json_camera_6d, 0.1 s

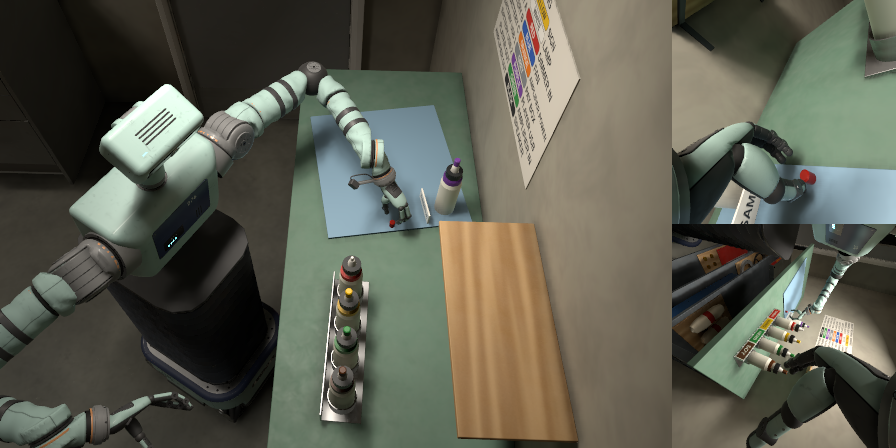R -309 386 1013, 76 60 24, 44 -75 50, 81, tips 13 -10 103, 18 89 104, 3 90 105. L 161 -24 1512, 0 56 83, -77 -53 36, 32, tips 13 -17 104, 20 -61 105, 5 -61 105. Base. Camera 1306, 0 -55 -83
{"right": {"position": [-0.309, 0.386, 1.013], "rotation": [-0.480, 0.278, 0.832, 0.435, -0.748, 0.501], "gripper": 0.081, "thumb": [0.013, -0.010, 0.103], "index": [0.018, 0.089, 0.104], "middle": [0.003, 0.090, 0.105]}, "left": {"position": [0.161, -0.024, 1.512], "rotation": [-0.638, 0.638, -0.431, -0.770, -0.528, 0.360], "gripper": 0.032, "thumb": [0.013, -0.017, 0.104], "index": [0.020, -0.061, 0.105], "middle": [0.005, -0.061, 0.105]}, "base": [0.000, 0.000, 0.000]}

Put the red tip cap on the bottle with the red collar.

{"right": {"position": [-0.309, 0.386, 1.013], "rotation": [-0.480, 0.278, 0.832, 0.435, -0.748, 0.501], "gripper": 0.081, "thumb": [0.013, -0.010, 0.103], "index": [0.018, 0.089, 0.104], "middle": [0.003, 0.090, 0.105]}, "left": {"position": [0.160, -0.020, 1.517], "rotation": [-0.638, 0.637, -0.432, -0.770, -0.527, 0.359], "gripper": 0.032, "thumb": [0.013, -0.017, 0.104], "index": [0.020, -0.061, 0.105], "middle": [0.005, -0.061, 0.105]}, "base": [0.000, 0.000, 0.000]}
